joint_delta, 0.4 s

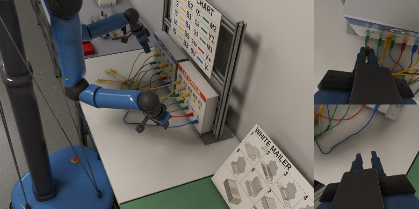R joints 48 -5 113 30 -102 -75, 385 -393 158, 41 28 -87, 56 -83 0, 26. L joints -9 3 106 -4 -86 9, 532 158 157, 40 0 -92, 0 -100 0, 11. Torso joints 789. Base. Camera -97 -1372 1182, 32 69 -65, 92 -38 5

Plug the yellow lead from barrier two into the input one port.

L503516483501501497489
